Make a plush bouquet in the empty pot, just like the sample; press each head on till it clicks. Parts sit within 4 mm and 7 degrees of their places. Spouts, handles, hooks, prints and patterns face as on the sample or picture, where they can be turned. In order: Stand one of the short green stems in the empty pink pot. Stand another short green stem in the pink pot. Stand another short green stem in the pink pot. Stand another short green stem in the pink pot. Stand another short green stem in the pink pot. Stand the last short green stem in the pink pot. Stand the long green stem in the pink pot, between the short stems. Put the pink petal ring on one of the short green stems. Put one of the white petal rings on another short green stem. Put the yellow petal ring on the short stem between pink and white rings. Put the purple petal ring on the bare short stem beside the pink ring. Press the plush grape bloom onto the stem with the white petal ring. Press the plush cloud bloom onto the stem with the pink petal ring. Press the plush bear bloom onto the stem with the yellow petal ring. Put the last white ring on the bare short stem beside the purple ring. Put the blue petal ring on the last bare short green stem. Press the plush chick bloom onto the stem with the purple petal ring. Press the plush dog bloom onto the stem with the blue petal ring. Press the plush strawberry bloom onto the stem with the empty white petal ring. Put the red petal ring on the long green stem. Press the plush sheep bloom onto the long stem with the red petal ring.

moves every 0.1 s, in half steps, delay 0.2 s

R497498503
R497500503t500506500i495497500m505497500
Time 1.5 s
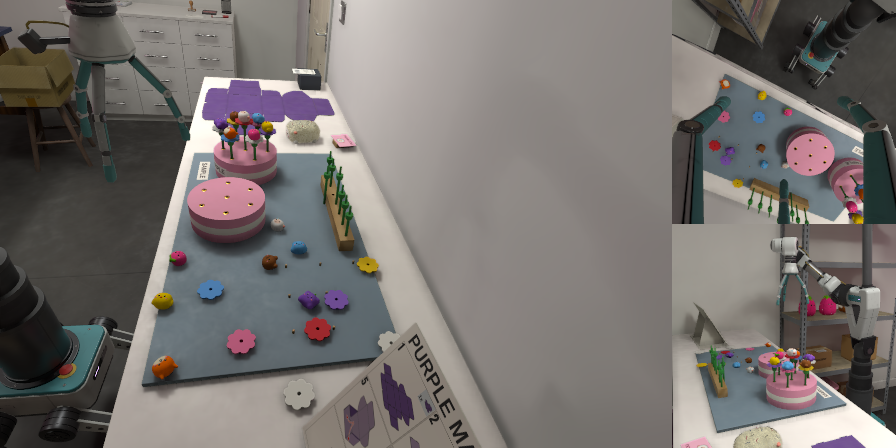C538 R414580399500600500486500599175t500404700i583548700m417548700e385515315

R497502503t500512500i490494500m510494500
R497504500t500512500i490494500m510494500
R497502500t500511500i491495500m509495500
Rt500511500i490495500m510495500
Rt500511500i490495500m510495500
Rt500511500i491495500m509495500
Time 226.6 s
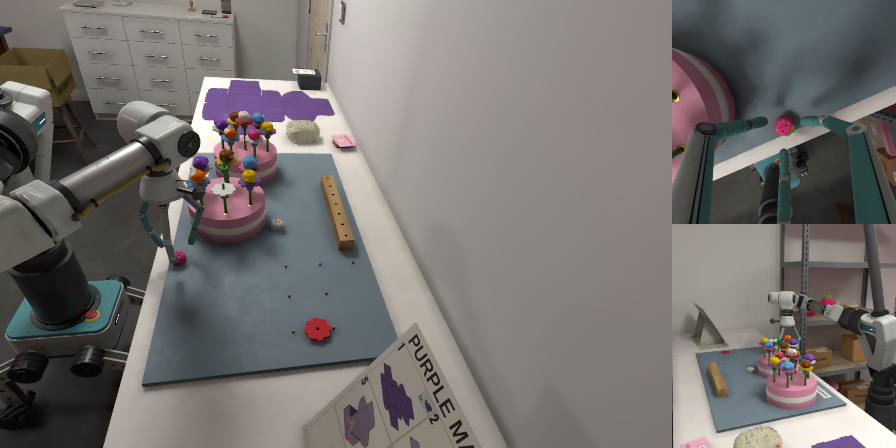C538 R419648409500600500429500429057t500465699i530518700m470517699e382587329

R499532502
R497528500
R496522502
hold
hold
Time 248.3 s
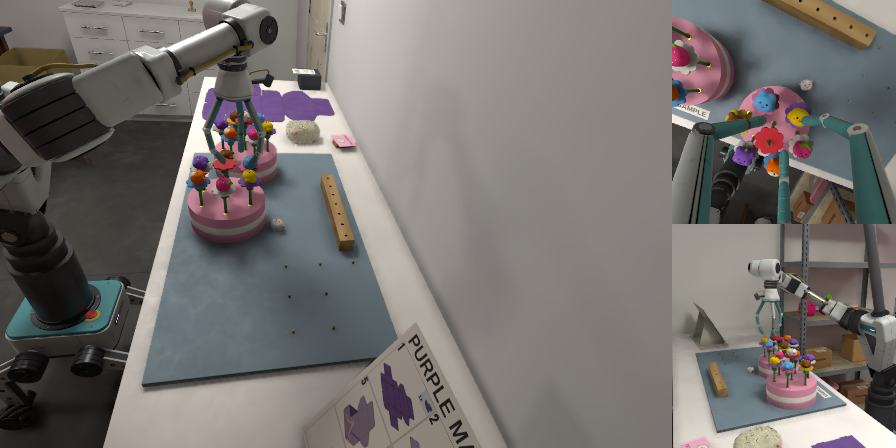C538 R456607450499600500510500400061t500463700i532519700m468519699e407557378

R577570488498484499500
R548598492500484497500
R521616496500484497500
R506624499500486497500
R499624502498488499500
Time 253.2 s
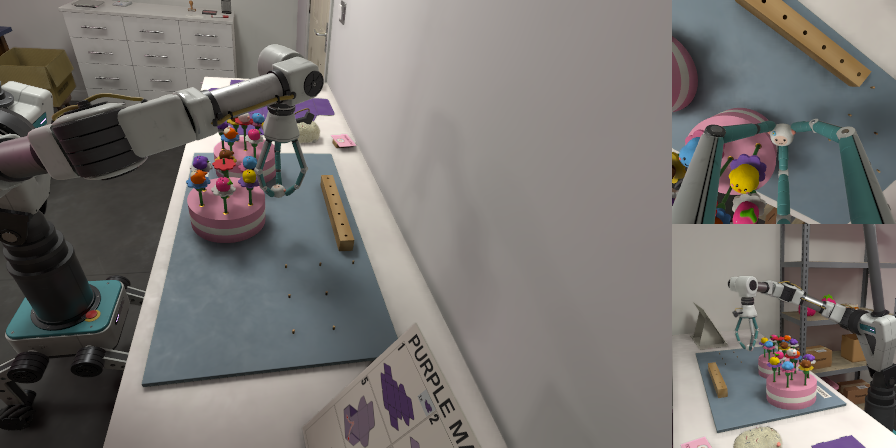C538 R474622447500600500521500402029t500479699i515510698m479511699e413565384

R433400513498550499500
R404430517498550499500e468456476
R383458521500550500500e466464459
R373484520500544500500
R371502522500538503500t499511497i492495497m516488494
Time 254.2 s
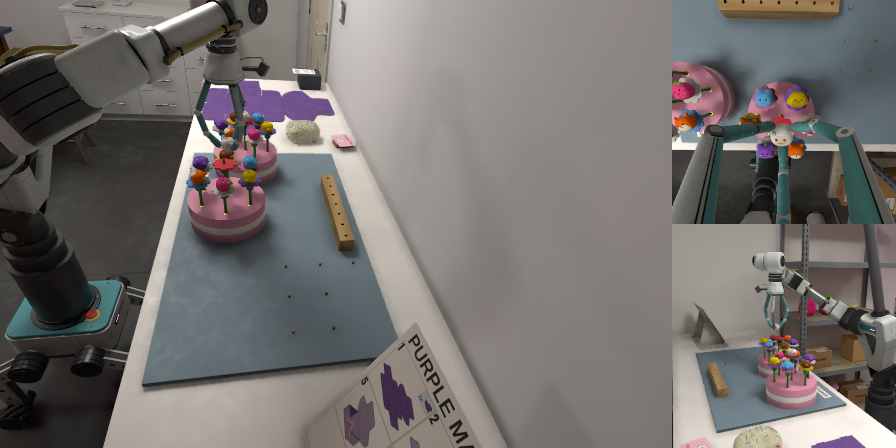C538 R440603452500600500467500406029t500479698i515509698m479511699e402552374

Rt499510497
Rt499510497
hold
hold
hold
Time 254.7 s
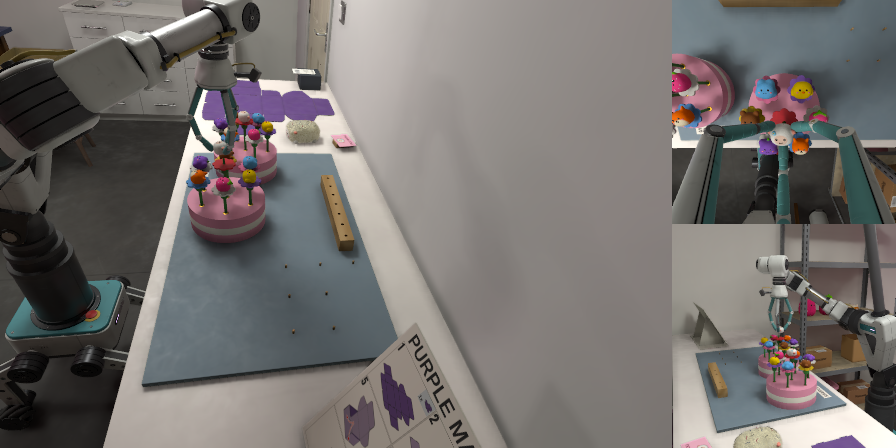C538 R438605452499600500467500406029t500478698i516509698m479511699e403553374

hold
Rt499510498i494498499m516488494
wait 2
R503500500505504507500
R508502496511508514500
R513504493515512523500
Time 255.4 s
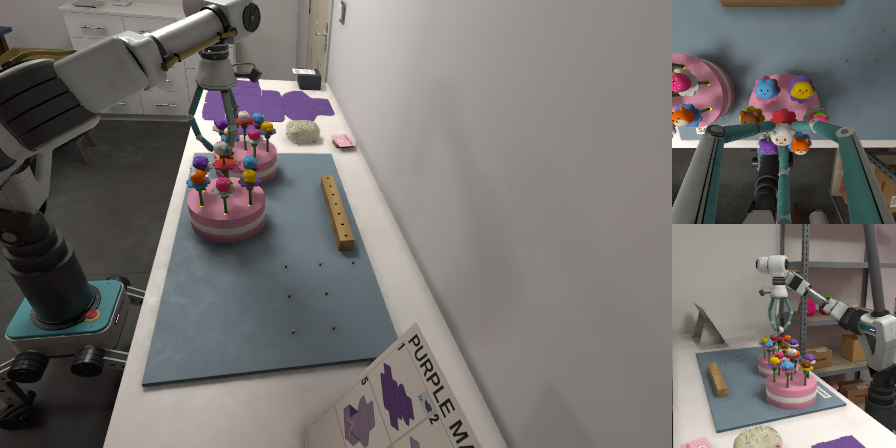C538 R438605453499600500466500406029t500479699i516510699m480511699e403553374

R512504492517512524500
R507502495512508517500
R501498498t499510497m515486493
hold
hold
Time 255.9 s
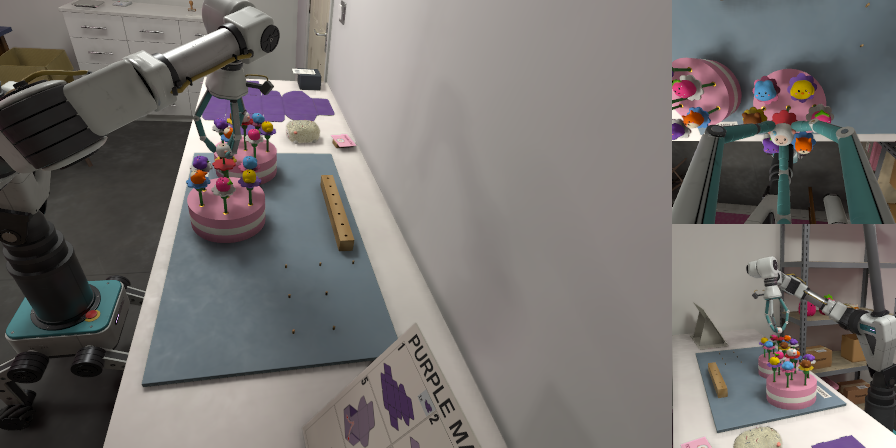C538 R440606452486598510460504408029t500479699i516510699m480511699e405559371

R497498503500500500500
hold
hold
R496500502
R495504503500502500500
R495508503500504500500
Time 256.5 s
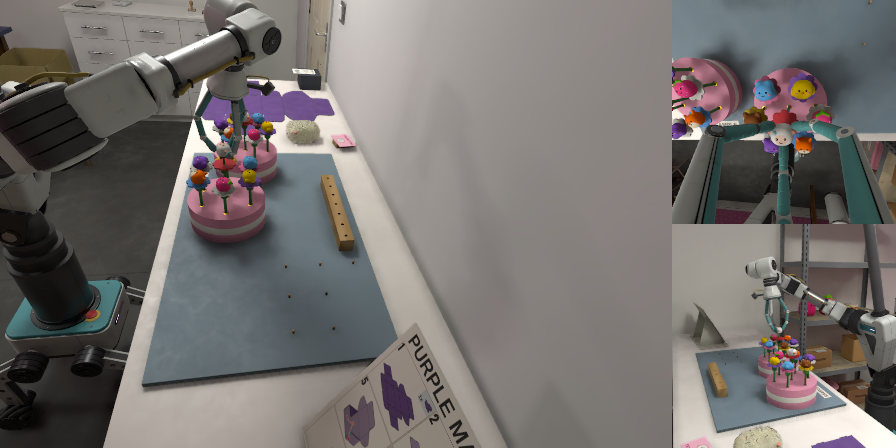C538 R440606452485598511460504408029t500479699i516510699m480511699e405559371

R495512503
R496514502e499504494
R496514502
R499512502
R499512502
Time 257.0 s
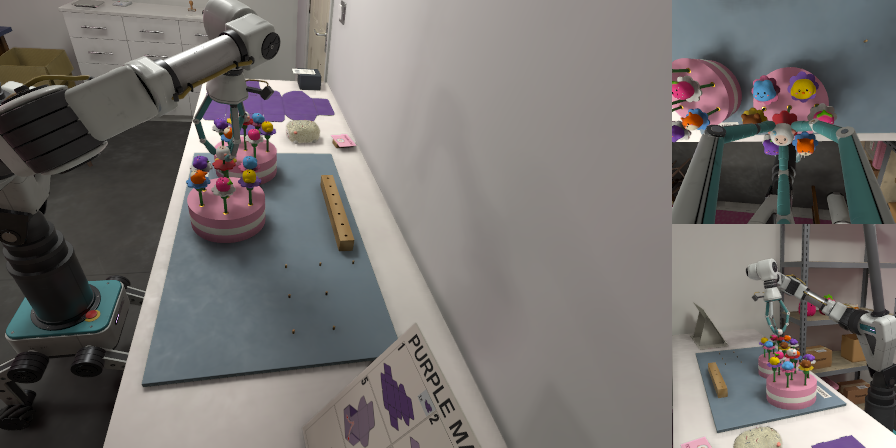C538 R440609452485598511458504409029t500479699i516510699m480511699e405559370

R499512502
R496512502
R496512502
R496512502
R499514502
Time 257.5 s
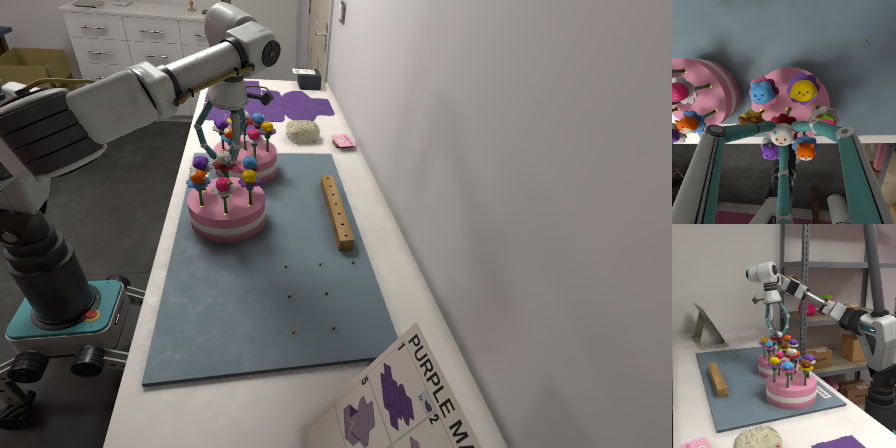C538 R440612452485598511458504409029t500479699i516510699m480511699e405560370

R499512502
Rt499512496i492497497m517485493
Rt499513496i489496497m518484493
Rt499515496i488495496
Rt499515496
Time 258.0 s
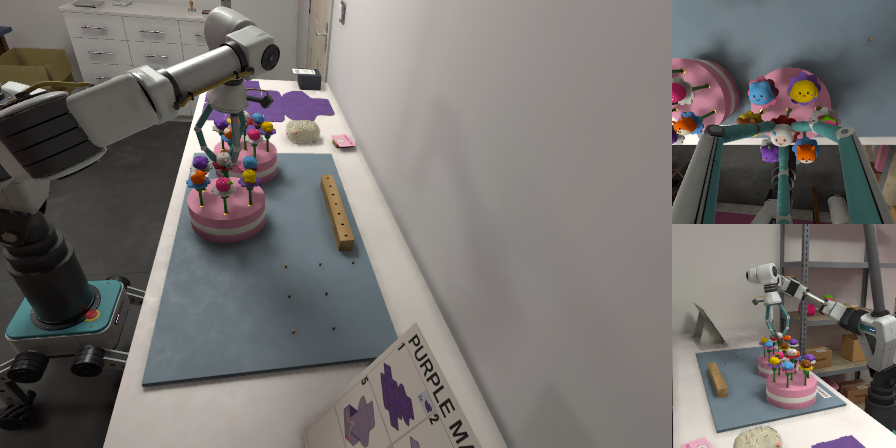C538 R440613452486598511458504409029t500479698i515510698m479511698e405561369

Rt499514496
Rt499514496
R499498502500500500500
hold
hold
Rt499514496i490494497m519484492
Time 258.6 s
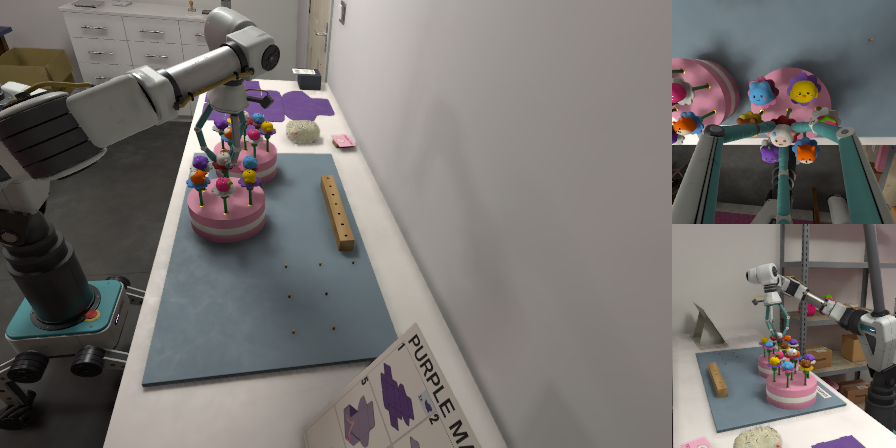C538 R440613452486598512458505409029t500479698i515510698m479511698e405561369

R496498502
hold
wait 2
R499498502
Rt499508498i494497498m511491496
Rt500501500i499500500m501499500
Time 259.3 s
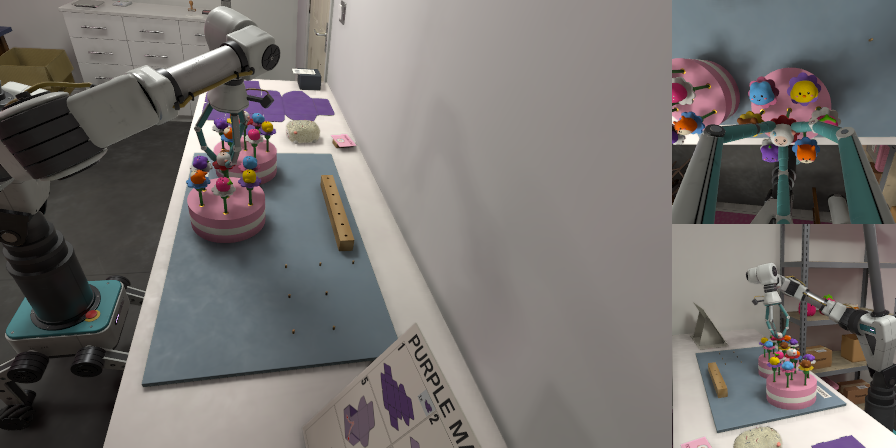C538 R440612452486598512458505409029t500479698i515510698m479511698e405561369

Rt500499500i501500500m499500500
Rt500498500i502501500m499500500
Rt500498500i502501500m499500500
Rt500498500i503501500m498501500
Rt500492500i510505500m493505500
Rt500486501i515508501m488508501
Rt500483501i520511501m487509501
Rm492505501
